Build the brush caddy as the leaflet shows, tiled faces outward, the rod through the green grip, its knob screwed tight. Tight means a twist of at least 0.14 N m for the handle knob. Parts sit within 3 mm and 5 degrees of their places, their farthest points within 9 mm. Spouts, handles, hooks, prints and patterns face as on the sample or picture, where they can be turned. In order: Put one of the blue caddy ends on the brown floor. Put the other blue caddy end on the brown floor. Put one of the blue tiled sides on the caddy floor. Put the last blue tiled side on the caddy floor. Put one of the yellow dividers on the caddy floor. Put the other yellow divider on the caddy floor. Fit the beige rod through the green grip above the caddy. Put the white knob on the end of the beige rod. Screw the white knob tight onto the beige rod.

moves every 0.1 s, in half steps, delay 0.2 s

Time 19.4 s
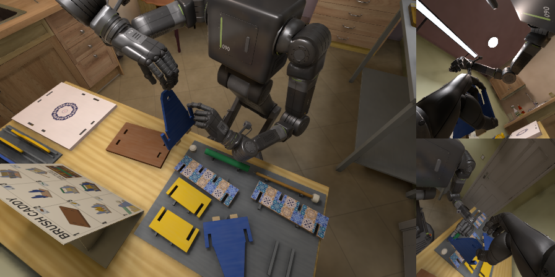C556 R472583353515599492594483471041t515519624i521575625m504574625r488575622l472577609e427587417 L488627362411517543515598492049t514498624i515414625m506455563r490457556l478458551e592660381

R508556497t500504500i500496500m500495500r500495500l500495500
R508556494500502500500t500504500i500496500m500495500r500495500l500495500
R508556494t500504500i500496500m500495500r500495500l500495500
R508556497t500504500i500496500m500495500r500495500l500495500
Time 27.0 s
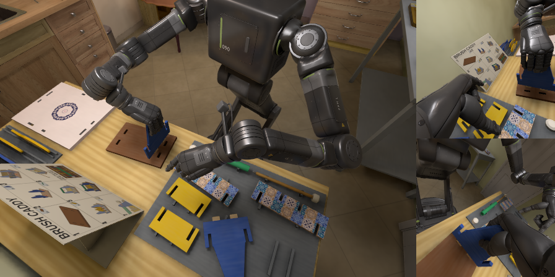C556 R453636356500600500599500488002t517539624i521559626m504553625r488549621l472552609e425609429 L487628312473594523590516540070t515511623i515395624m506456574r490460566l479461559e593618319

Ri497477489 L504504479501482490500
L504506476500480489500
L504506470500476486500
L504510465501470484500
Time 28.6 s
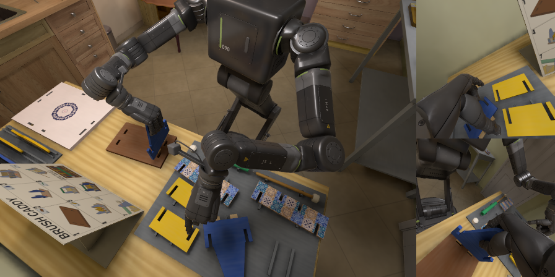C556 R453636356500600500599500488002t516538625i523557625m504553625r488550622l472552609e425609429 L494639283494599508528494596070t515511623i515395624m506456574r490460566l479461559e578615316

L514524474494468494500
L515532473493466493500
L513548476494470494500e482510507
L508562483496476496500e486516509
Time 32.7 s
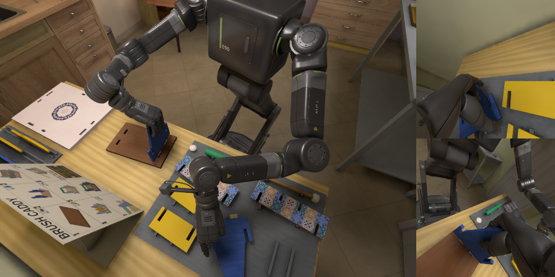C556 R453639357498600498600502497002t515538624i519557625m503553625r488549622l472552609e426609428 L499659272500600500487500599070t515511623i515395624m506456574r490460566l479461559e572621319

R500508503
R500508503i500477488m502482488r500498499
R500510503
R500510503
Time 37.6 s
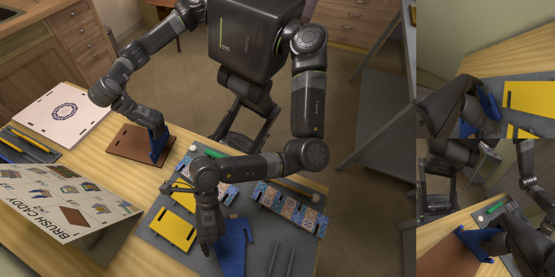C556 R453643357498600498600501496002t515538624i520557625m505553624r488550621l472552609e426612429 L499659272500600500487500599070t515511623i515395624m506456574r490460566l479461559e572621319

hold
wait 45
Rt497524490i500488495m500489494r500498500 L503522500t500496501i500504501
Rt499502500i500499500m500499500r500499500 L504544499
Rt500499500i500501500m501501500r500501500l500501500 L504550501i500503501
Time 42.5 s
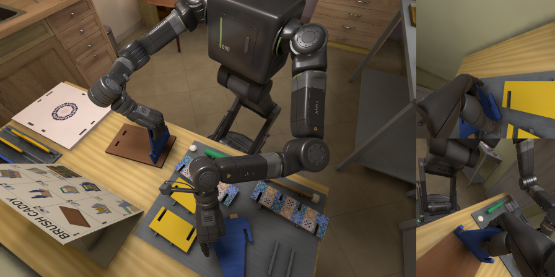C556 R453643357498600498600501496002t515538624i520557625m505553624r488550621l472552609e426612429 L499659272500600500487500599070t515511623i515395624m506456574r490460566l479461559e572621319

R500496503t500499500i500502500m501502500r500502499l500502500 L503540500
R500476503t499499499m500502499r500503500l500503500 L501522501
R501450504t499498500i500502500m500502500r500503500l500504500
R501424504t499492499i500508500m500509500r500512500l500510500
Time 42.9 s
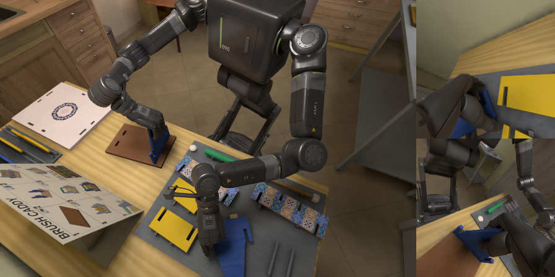C556 R453643357498600498600502496007t516535625i520559625m505555625r488551621l472553609e426611429 L500669272500600500487500599065t515507624i515399625m506456574r490460566l479461559e573624321

R501412504t500488499i500514500m500514500r500517500l500514500
R504412504t500485499i500518500m500515500r500520500l500517500e490450485
R504422504t500488500i501513500m500514500r500514500l500512501e486442492
R500436506i501505500r500509500l500512500e490452493
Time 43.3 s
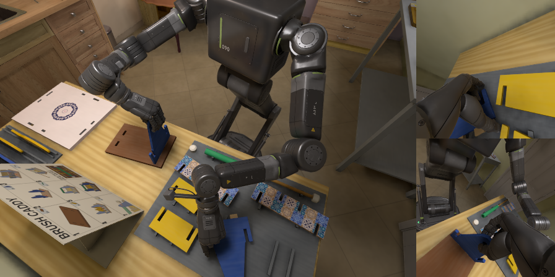C556 R453629357498600497600501496022t515528624i520567625m504563625r487562621l472563609e425606427 L500670272500600500487500599064t516507624i515399625m506456574r490460566l479461559e573625321

R499454504i501500500e496470493
R500474503
hold
hold
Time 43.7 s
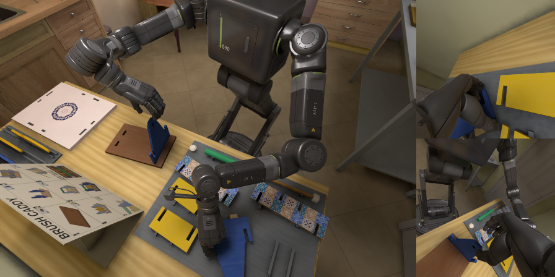C556 R453615357498600497600502496046t515516624i521578625m504577625r487577621l472579610e423596426 L500670272500600500487500599064t516507624i515399625m506456574r490460566l479461559e573625321

hold
Lt499496500i500502500
Lt499490500i500508500
Lt500487500i500512500
Lt500499500i500505500
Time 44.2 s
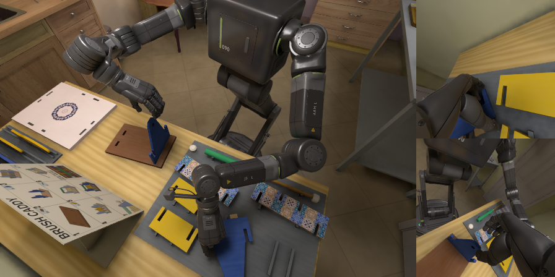C556 R453614357498600498600501496047t515516624i521578625m504577625r487577621l472580610e423595426 L500670272500600500487500599061t515505624i515401626m506456574r490460566l479461559e573625321

Lt500489501i500510501m500500499r500500499l500500499
Lt501474499i501524500m500500497r500500497l500500498
Lt502459493i503538494l500500497
Lt503459492i504540493m500500497r500500497
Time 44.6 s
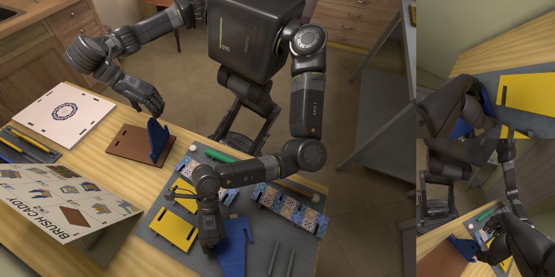C556 R453614357498600498600501496047t515516624i521578625m504577625r487577621l472580610e423595426 L500670272500600500487500599048t515496625i515410626m506456574r490460566l479461559e573625321

Lm500500497r500500497l501499498
Lt502461493m500500497r500500497l501499498
Li502539493m500500497r500500497l501499498
Lt503463494i502537494m500500497r500500497l500500498
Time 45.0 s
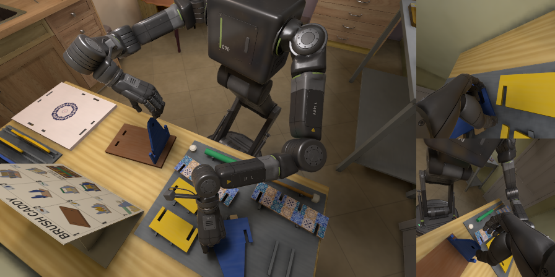C556 R453614357498600498600501496047t515516624i521578625m504577625r487577621l472580610e423595426 L500670272500600500487500599046t515494625i516411626m506456570r490460562l479460556e573625321

hold
L501496501t503465495i502535495m500500497r500499497l500500498
L504486501499500507500i502534495m500500497
L509474503497500517500t503466495l500499498
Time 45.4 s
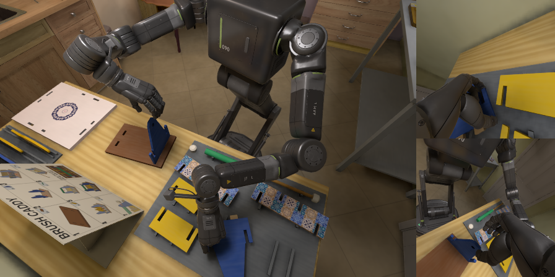C556 R453614357498600498600501496047t515516624i521578625m504577625r487577621l472580610e423595426 L500670272500600500487500599046t515494625i516411626m506456566r490460559l479460553e573625321

L514464503496500527500m500499498r499499499
L518456504496500535500
L520452503495500537500t503467495i502533495r499498499e571494502
L521452504495500537500
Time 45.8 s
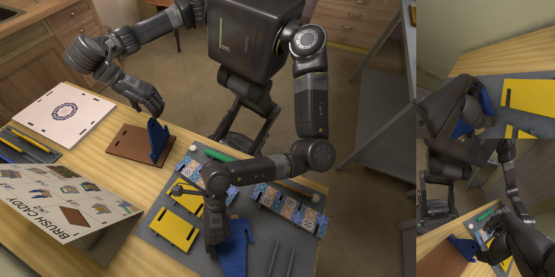C556 R453614357499600498600501496047t515516624i521578625m504577625r487577621l472580610e423595426 L502664272485599498487500599046t515494625i516411626m506455563r490459556l478459551e579625321

L523454505495500537500t502468495i501532496
L525456505496500538500t502469496i502530497
L528456505496500538500t502471497i502528498
R500494503 L531458505495500537500t501473497i502526498
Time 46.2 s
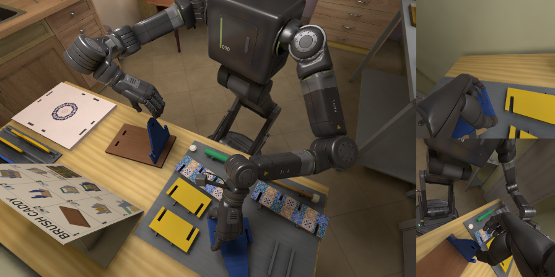C556 R453614357498600498600501496047t515516624i521578625m504577625r487577621l472580610e423595426 L505654273459591495488500599047t516495625i514411626m506455563r490457556l478459551e595624323

R503478503500508497500 L534458505495500537500i502526498
R506456503501518496500 L534458505495500537500i502527498
R506436506501528496500 L537460505495500537500e571470525
R507422504500534494500 L538460507495498537500e569466526
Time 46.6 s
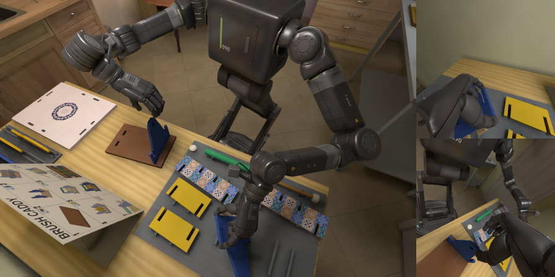C556 R454612357500600498600500492047t515516624i521578625m504577625r487577621l472580610e423595426 L511645273435576492487500599047t516494624i514411626m506455563r490457556l478459551e611621327

R509418506500538494500 L541460507495498537500
R509418506500538492500 L540462508493500535500
R509422506500536492500 L531460511490502535500
R507424504501536493500 L520460517485502533500
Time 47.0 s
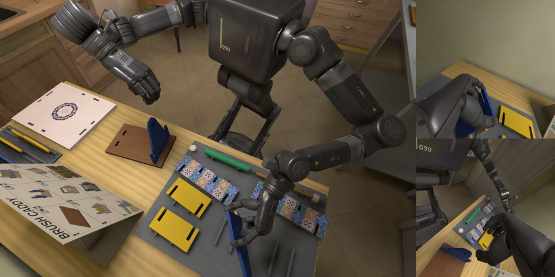C556 R455596358503600498594497467047t515516624i521578625m504577625r487577621l472580610e421589427 L519636274417555489487500599047t516494624i514411626m506455563r490457556l478459551e626614333

R507430504501538493500 L493464524476502521500
R507434504501538493500e493464516 L468470530469500509500t500474498i503526498
R507438504501538493500e493464518 L448476533465500499500
R507444504501538493500e496468513 L438484534462500493500
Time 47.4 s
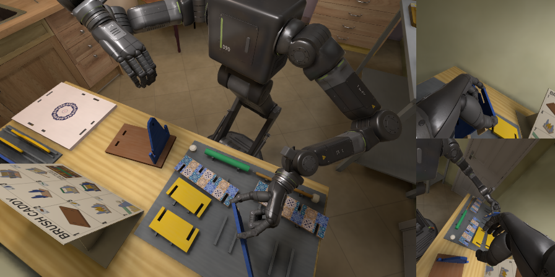C556 R458580358508600497581492443047t515516624i521578625m504577625r487577621l472580610e419582429 L520628278408537485488511599047t516494624i514411626m506455563r490457556l478459551e632619343

R507450504500538492500e494472517 L438486537463500492500t501471497i502529497
R510456504499538493500 L441486540463500492500t502466495i502533496
R510460504500536494500 L444488543463500492500t502463494i502536495e445554519
R510462504501536493500 L447490546463500492500e448550524
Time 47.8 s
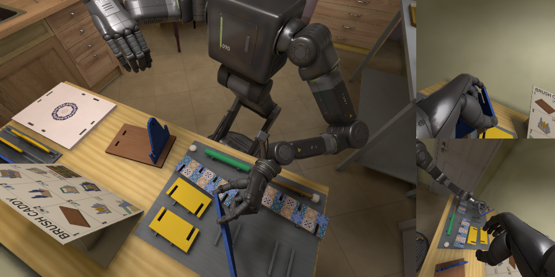C556 R459569358513599495562488422047t515516624i521578625m504577625r487577621l472580610e418575433 L508625285410535475489538592047t515495625i515411626m506455563r490457556l478459551e621635347

R510468504501538493500 L451492550463500492500t502464495i503535495e449546531
R509472506501538493500 L454494553463500492500t502466495i504533496e454544539
R509476506501536493500 L457496555463500492500t502467495i504532496e456540541
R510480504500538492500 L458500557463500492500t501468496i503531497
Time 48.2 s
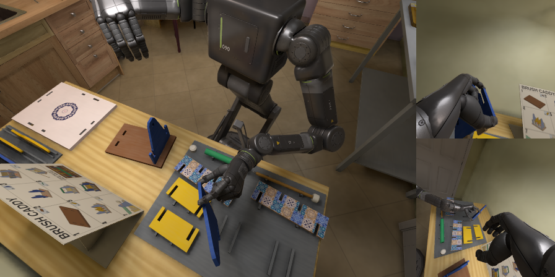C556 R461562358515599492537487408047t515516624i521578625m504577625r487577621l472580610e418569436 L496623294412533466492562578047t515495625i514411626m506455563r490457556l478459551e609646352

R510484504499538493500 L461500557463500492500
R511486506500536494500 L464500560465500490500t501470496i502529497
R513492504501536493500 L465502564465500490500e468526555
R511496503501538493500 L467504565463502492500e472522554
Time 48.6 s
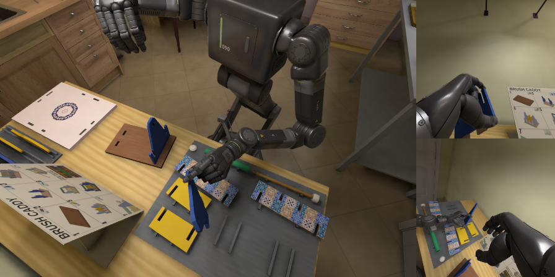C556 R463558359518598488510486402047t515516624i521578625m504577625r487577621l472580610e417564438 L487623306414528457497581559047t515494625i515411626m506455563r490457556l478459551e600654362

R509502503501538493500 L469506565463502492500t501471497e481514543
R511508503501538493500 L471506567463500492500e492506517
R511514503501538493500 L474508572463500492500
R511518503501538493500 L478510577462502493500
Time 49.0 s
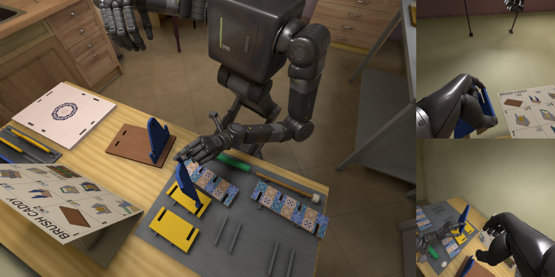C556 R465558359519597483482487403047t515516624i521578625m504577625r487577621l472580610e418560440 L480625319415522451503593536047t515495625i515411626m506455563r490457556l478459551e594659373

R513522501501536493500 L481510577463502492500
R513530501501536493500 L482514581462500490500t501469496i502530497
R511536500501536493500 L484514582463500492500
R513544498501536493500 L485516584463500492500
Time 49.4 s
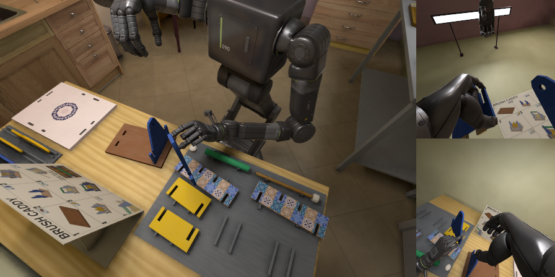C556 R468562359519596479455490411047t515516624i521578625m504577625r487577621l472580610e419557439 L475627336416513447509599510047t515495625i515411626m506455563r490457556l478459551e594658371

R514556494501534493500 L486516579466500492500
R515562490501528496500 L491514569470502493500e496502507
R514558489500516497500 L492512554477502495500
R511546489e499516490 L493510538484500496500
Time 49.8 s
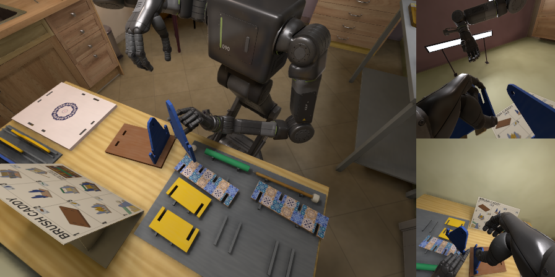C556 R471573358518595475433493426047t515516624i521578625m504577625r487577621l472580610e420557435 L472630353417503444515598484047t515495625i514411626m506455563r490457556l478459551e594658371

R506524494 L497504520491500497500
R501508499 L499500507
hold
L501498499500502500500
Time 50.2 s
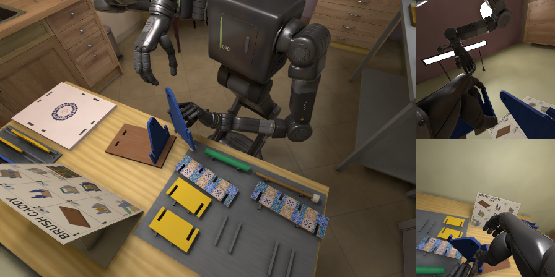C556 R472581357517595474430493429047t515516624i521578625m504577625r487577621l472580610e421560432 L471632360417500444517595474047t515495625i514411626m506455563r490457556l478459551e594659373

hold
hold
hold
hold
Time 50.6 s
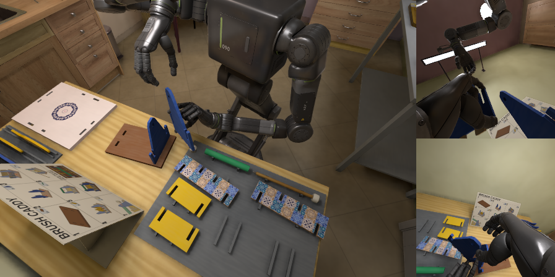C556 R472581356518595474430493429047t515516624i521578625m504577625r487577621l472580610e421560432 L471632360417500445517595474047t515495625i514411626m506455563r490457556l478459551e594658372

hold
R501498499 L500498497
hold
hold
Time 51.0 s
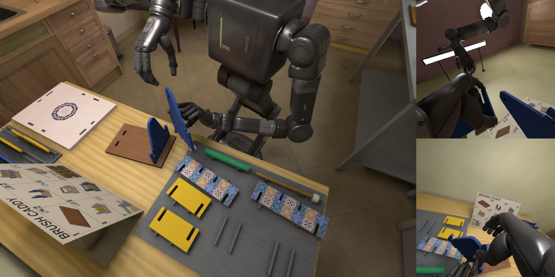C556 R472581356518595474430493429047t515516624i521578625m504577625r487577621l472580610e421560432 L471632360417500445517595474047t515495625i514411626m506455563r490457556l478459551e594658372

L501500501
R500498500
R504508493501502501500t500506500i500495500m500496500r500495500l500496500
R513524482503504503500 L500498500
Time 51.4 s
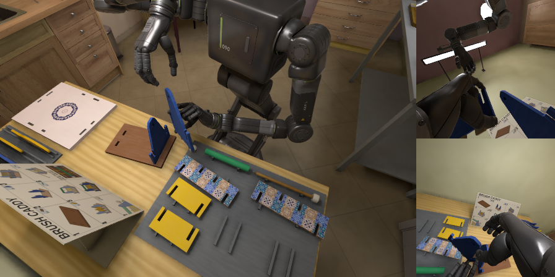C556 R472581356518595474430493429047t515516624i521578625m504577625r487577621l472580610e421560432 L471632360417500445517595474047t515495625i514411626m506455563r490457556l478459551e594658372

R518538476506504503500t500506500m500496500r500495500l500496500
R517548477504504501500t500504500i500496500m500496500r500495500l500496500
R513552482501502501500t500504500i500496500m500496500r500495500l500496500
R508554486t500504500i500496500m500496500r500495500l501496500
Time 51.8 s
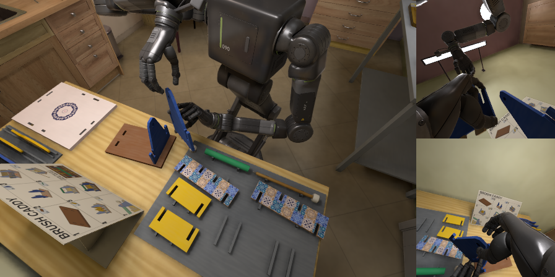C556 R475587353516596476429494430036t515522624i521573625m504573625r487572621l472576610e423561428 L471632360417500445517595474047t515495625i514411626m506455563r490457556l478459551e594658372

R508554489t500504500i500496500m500496500r500495500l501495500
R510554487t500504500i500496500m500496500r500496500l500495500e501526487
R508548489t500504500i500496500m499496500r500495500l500495500e503522489
R507540490t500504500i500496500m499496500r500495500l500495500e504516490
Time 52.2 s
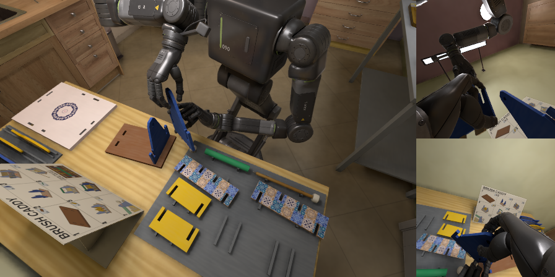C556 R477599349515596476428494431026t515527624i521568625m505568625r487566621l473570610e424567423 L471632360417500445517595474047t515495625i514411626m506455563r490457556l478459551e594658372

R506528494t500504500i500496500m500496500r500495500l500494500e501516493
Rt500504500i500496500m500496500r500495500l500494500
Rt500504500i500496500m500496500r500495500l500494500
R499498501t500505500i500496500m500496500r500495500l500494500
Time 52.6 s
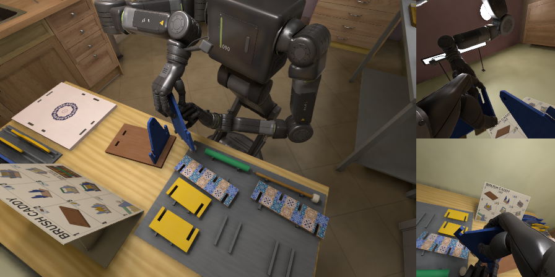C556 R478607347515596476428494431016t515531624i521563625m504563625r487560621l472563610e424571421 L471632359417500445517595474047t515495625i514411626m506455563r490457556l478459551e594658372

Rt500505500i500496500m500496500r500495500l500494500
Rt500505500i500496500m500496500r500495500l500494500
Rt499500500i499500500m500496501
Rm500496500
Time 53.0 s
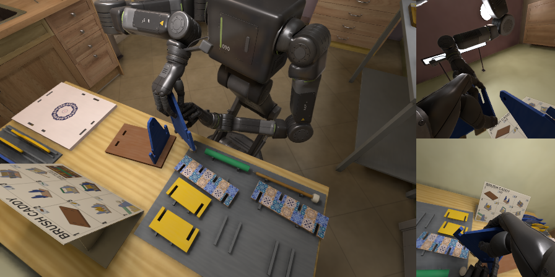C556 R478607347515596476428494431008t515536625i521559626m504558625r487553622l472556610e424571421 L471632360417500445517595474047t515495625i514411626m506455563r490457556l478459551e594658372

Rm500495500r500500499
Rt501511497i500495499m500498499r500499499
Rt503528489i500486495m501495497r501497499l500501500
Rt505541478i499479491m501491494r501496498 Lt500470496
Rt506542475i499477489m501488493r501494497
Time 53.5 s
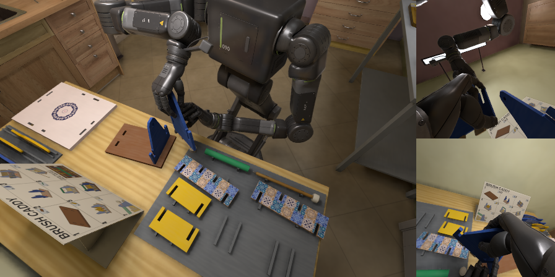C556 R478607347515596476428494431006t515535625i520558625m504554626r487552621l472552610e424571421 L471632360417500445517595474047t515495625i514411626m506455563r490457556l478459551e594658372

Ri499476488
Rt505540476m501487493l500499500
Lt500485500i502515500
Lt500500501i500501500
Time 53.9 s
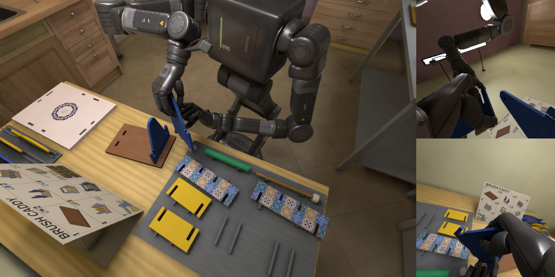C556 R478607347515596476428494431002t516539624i519558625m505555625r487551621l472553610e424571421 L471632360417500445517595474047t515495624i514411626m506455563r490457556l478459551e594658372

L499500499t500501500i500499500
Lt500501500i500498500
Lt500501499i500498500
Lt500502500i500498500
Lt500509500i500491500m500501504r500501504l500500502
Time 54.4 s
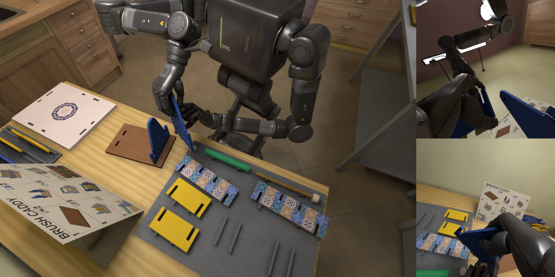C556 R478607347515596476428494431002t517539624i520558625m506555625r487551621l472552610e424571421 L471632359417500445517595474051t515497625i514408626m506455563r490457556l478459551e594658372

Lt500513499i500487498m500501506l500501503
Rt503540477i500475488 Li501490498m500500506r500502507l501502506
Lm500500506
Li501498500m500500505r500499503l500500503
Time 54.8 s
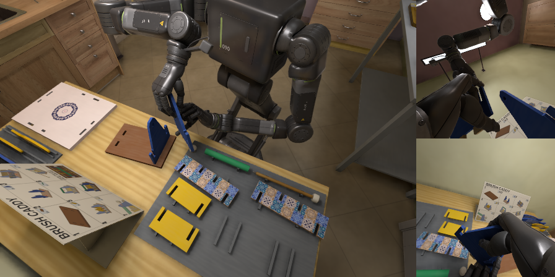C556 R478607347515596476428494431002t517539624i520558625m506554625r488550620l472552610e424571421 L471632359417500445517595474066t515508624i514398625m506456567r490458559l478459553e594658372

Lm500501504r500500502l500500502
Lr500500502l500500502
Lm500500501
Lr500501501
Lr500501501
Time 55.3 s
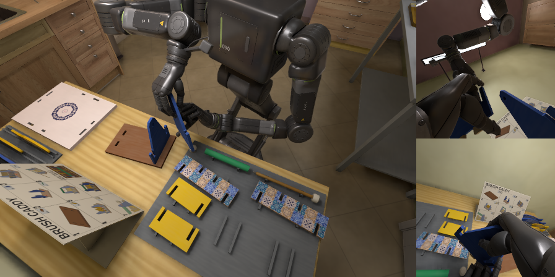C556 R478607347515596476428494431002t517539624i521558625m506554625r488550620l472552610e424571421 L471632359417500445517595474070t515511623i515395624m506457574r490459565l478461559e594658372

Rt502539477r501497499
hold
hold
hold
hold
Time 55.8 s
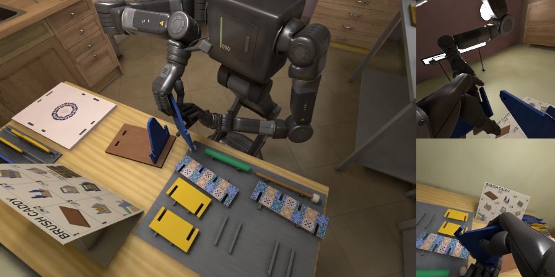C556 R478607347515596476428494431002t517539624i521558625m506554625r488550621l472552610e424571421 L471632359417500445517595474070t515511623i515395624m506456574r490460566l478461559e594658372

L501498501
L513498510
L534498522
L558498535500498500500
L579498539500496500500
Rt501539477r501495498 L581498512504490499500e574480531
